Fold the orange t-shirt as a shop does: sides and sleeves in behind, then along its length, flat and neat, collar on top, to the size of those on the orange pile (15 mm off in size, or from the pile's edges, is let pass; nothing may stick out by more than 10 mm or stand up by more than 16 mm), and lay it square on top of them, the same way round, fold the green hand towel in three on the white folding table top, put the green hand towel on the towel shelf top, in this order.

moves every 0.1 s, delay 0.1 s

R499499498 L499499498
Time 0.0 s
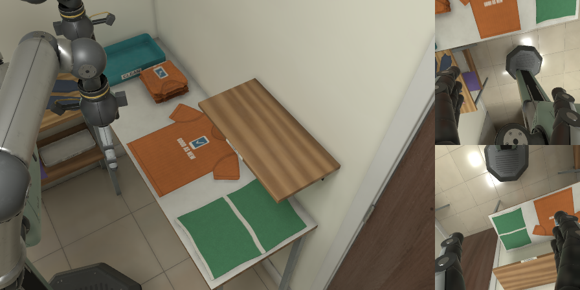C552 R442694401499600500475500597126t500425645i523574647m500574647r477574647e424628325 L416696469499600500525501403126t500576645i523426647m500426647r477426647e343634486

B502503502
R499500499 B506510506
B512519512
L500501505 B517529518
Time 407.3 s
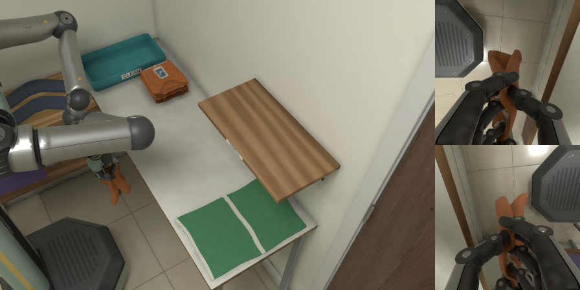C552 R403839478512598514415517450001t500496643i523497644m500514648r477502646e448728434 L390839500518598504584482551004t500507643i523506643m500486647r477499646e369733563

R501493500 L500492500
R501489500 L501489500
R501487500 L501488501500500501500
R502486501500500501500 L502486501
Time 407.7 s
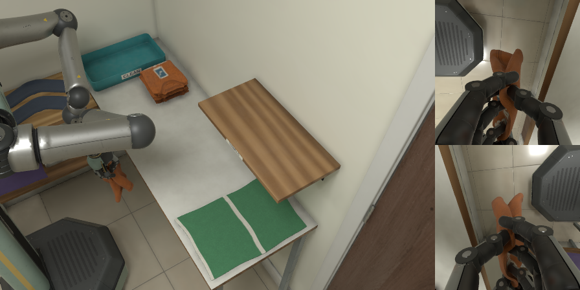C552 R403836478512598514415517449001t500496643i523497644m500514648r477502646e449727434 L390836500518598503584483551004t500507643i523506643m500486647r477499646e370731563

R503484502499500501500 L503484501
R504483502 L504483502499500501500
R504481502 L504482503
R505480503500500501500 L505481503
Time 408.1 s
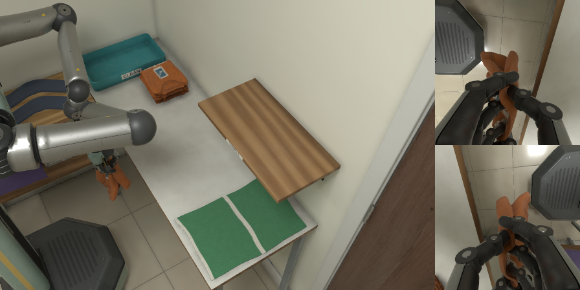C552 R405829479510599513415516449001t500496643i523497644m500514648r477502646e450722433 L392829501517599503584484551004t500507643i523506643m500486647r477499646e370727564

R505480503 L506479503500500501500
R506480503499500501500 L507479503
R507479504 L507479504500500501500
R507478505 L507478504500500500500e499482504
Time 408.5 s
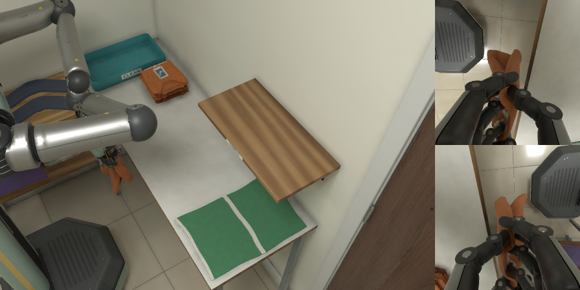C552 R408821481509599513415514449001t500496643i523497644m500514648r477502646e451715431 L395821503516599503585485551004t500507643i523506643m500486647r477499646e370720566

R508476504501501498500 L507476505500500499500e498480503
R508476504 L508476505501500498500e499480504
R508477506502500497500e500480498 L509476505502500497500e500480501
R510479506502500497500 L511479506502500497500e501477499
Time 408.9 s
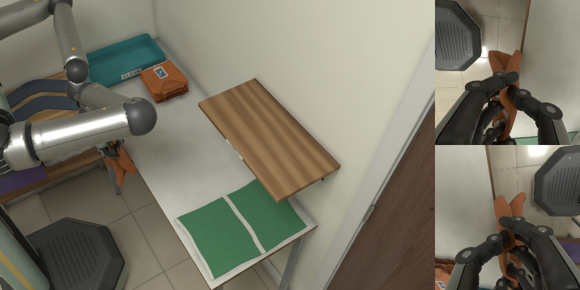C552 R412811483511598514415516450001t500496643i523497644m500514648r477502646e452707429 L399811505518598503584483551004t500507643i523506643m500486647r477499646e369712567

R511484507502500497500 L512484507502500497500e501476498
R513492507502500496500 L512492507502500497500e501485498
R515497509503500495500 L514497508503499496500
R515500509503500495500 L515500510503499495500
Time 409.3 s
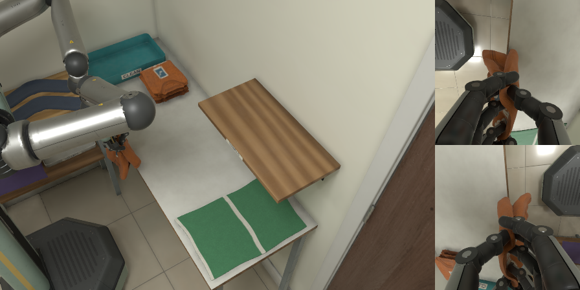C552 R418806487517597517416523450001t500496643i523497644m500514648r477502646e452701429 L404806508522597506583478550004t500507644i523506643m500486647r477499646e370703567

R515500509503500495500 L515500511503500495500
R514500509503500496500 L514500510503500495500
R512500508503501496500 L513500508503500495500
R511501506503501495500 L510501506503500495500
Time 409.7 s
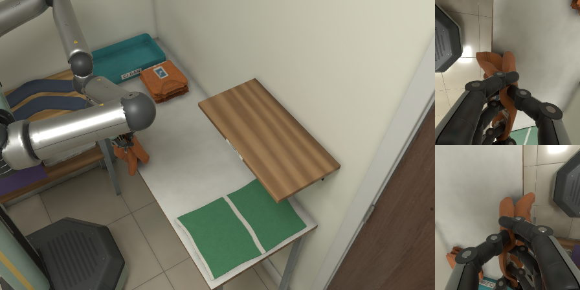C552 R425806491523595521418530452001t500496643i523497644m500514648r477502646e452702429 L412806513529595511581470550004t500508644i523506643m500486647r477499646e370703567

R509503505502500496500 L509503506503500496500
R507503504502500497500 L507503505502500497500
R505502503502500497500 L505503503501500497500
R502501501
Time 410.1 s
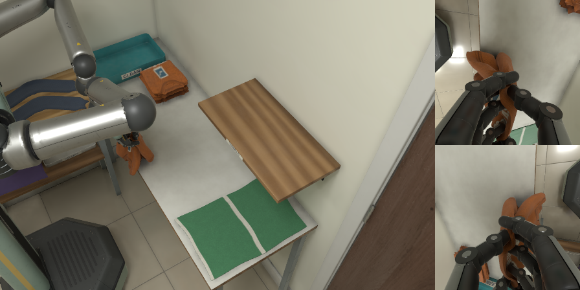C552 R429807494528593524420536453001t500496643i523497644m500514648r477502646e452703429 L416807515534593514579464548004t500508644i523506643m500486647r477499646e370704566

R500500500
L499499500
hold
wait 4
R499491500499501502500 L499491500499500502500
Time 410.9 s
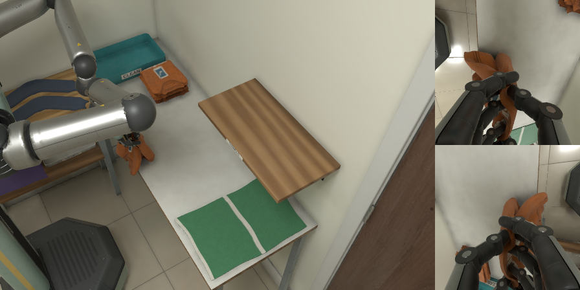C552 R429808494529593524420537453001t500496643i523497644m500514648r477502646e452704429 L416808516535593514579463548004t500508644i523506643m500486647r477499646e370705567

R499484500498501504500 L500484500498501504500
R499480500497501505500 L500480501497502505500
R498480499497502506500 L500480501497502506500
R499480500497503506500e500485494 L500480501497502507500
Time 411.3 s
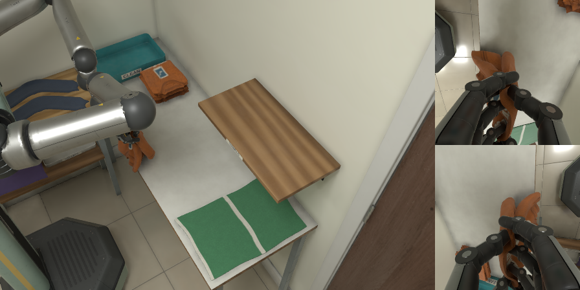C552 R429804494525594522418533453001t500496643i523497644m500514648r477502646e452700428 L416804516532594511581467548004t500508644i523506643m500486647r477499646e368701568

R499481501497504506500 L501480501497504507500
R498481501498506506500 L502481502498507505500
R496481500499509505500 L503481503499509504500e494485502
R496481500499511505500 L504481504500511505500
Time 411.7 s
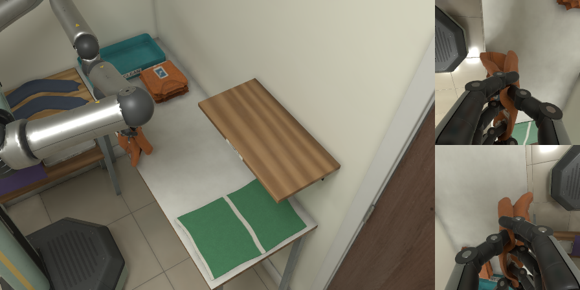C552 R429794495517597517412522458001t500496643i523497644m500514648r477502646e452694426 L417794517522597506587478544004t500508644i523506643m500486647r477499646e365696570

R495481500500511505500e496483500 L505480504499512505500
R495482500500512505500e495479500 L506482504499512505500
R493483500499512505500e496485501 L506483505499512505500
R493486501499512505500e497492502 L506485505499513505500
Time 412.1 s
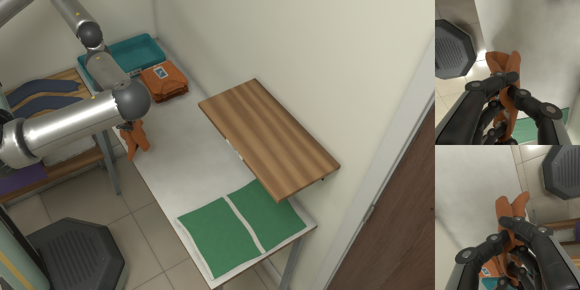C552 R427786495512598514405516473001t500496643i523497644m500514648r477502646e450687425 L419786519516599501595485528004t500507644i523506643m500486647r477499646e363690570

R494488501499513505500e497490501 L506488504500513505500
R493491501500513504500e495487503 L505491503501514504500
R493493500501514502500e496490503 L505493502501514502500
R492494500501515501500 L505494501501514500500
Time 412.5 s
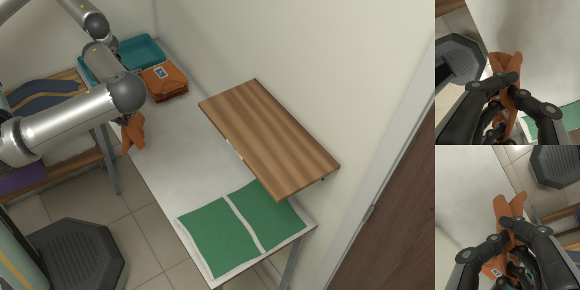C552 R425782496508599511401509490001t500496643i523497644m500514648r477502646e448682426 L422782520509600499599492511004t500507644i523506643m500486647r477499646e364686568

R492494501502515501500 L505494501501515500500
R492495501502515501500 L505495500502515500500
R492495501502515500500 L506495499502515500500
R491496501501515500500e494491508 L506495499502515500500
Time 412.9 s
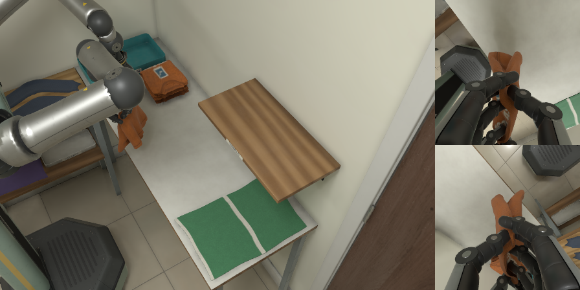C552 R421779496508599511401507515001t500496643i523497644m500514648r477502646e448681428 L425779521507600499599493486004t500507644i523506643m500486647r477499646e365683566

R491496501501515501500e492486508 L505496498502515500500
R491496501502515501500e493490507 L504497498501515500500
R492497501502514500500 L505497497501514500500
R492498501501514500500 L504498497502514500500
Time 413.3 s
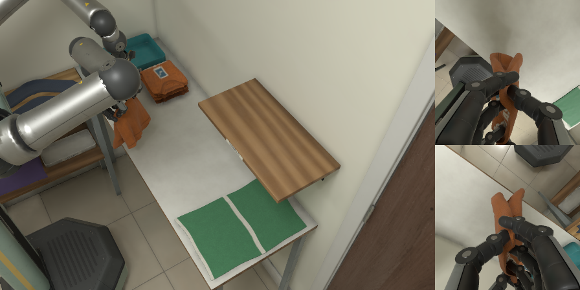C552 R418778497510599511407506537001t500496643i523497644m500514648r477502646e445676431 L427778521506600499593494463004t500507644i523506643m500486647r477499646e367681563

R492498502501514500500 L504498496502514500500
R493499502502514500500 L503498496502514500500
R493499502503513500500e495495506 L501499496502513500500
R493499501503512499500e491488507 L501499495503512499500
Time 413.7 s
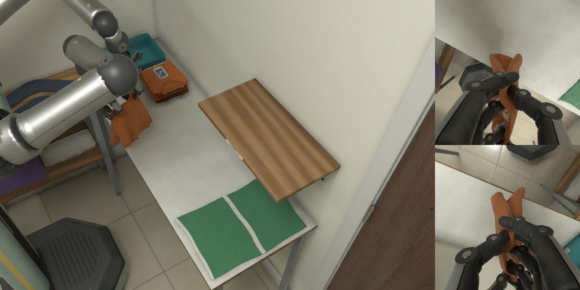C552 R415777498513599510417505556001t500496643i523497644m500514648r477503646e443677435 L429777519506600501583496444004t500507644i523506643m500486647r477499646e369680560

R493499502503512499500e492491508 L501499494503512498500
R493499502503512499500 L501499495503512499500
R494499502503511499500 L502499495503512499500
R495500502503510499500 L502499495503511499500
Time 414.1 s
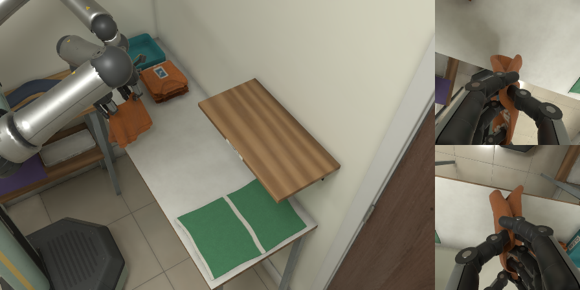C552 R413777500516598512429503570001t500496643i523497644m500514648r477503646e440673438 L430777517507600503571497430004t500507644i523506643m500486647r477500646e371678558

R495499502502510499500 L501500495502509499500
R495499501502510499500 L501500495502509499500
R495499501502509499500 L501499496502509499500
R495499501502507499500e496497505 L501499496502507499500
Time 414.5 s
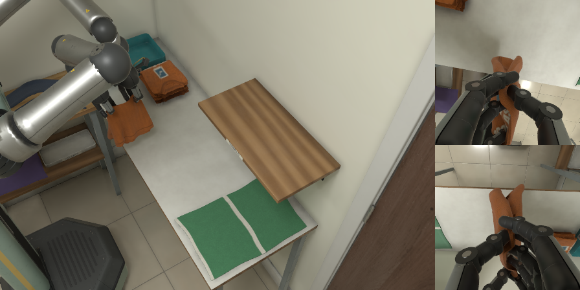C552 R411777501519597512439502580001t500496643i523497644m500514648r477503646e439674442 L431777516509599505561499421004t500507644i523506643m500486647r477500646e372677556

R496499501502506499500e494494505 L500499496502506499500
R497499500501504500500e495495503 L500499497501504499500
R498499500
hold
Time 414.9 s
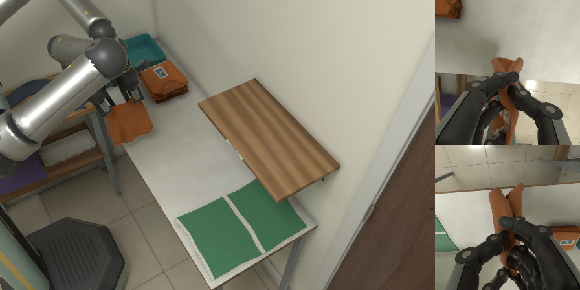C552 R410777501521597513448500586001t500496643i523497644m500514648r477503646e436672444 L432777514511599507552500414004t500507644i523506643m500486647r477500646e372676554

hold
hold
B501500500
B506501500
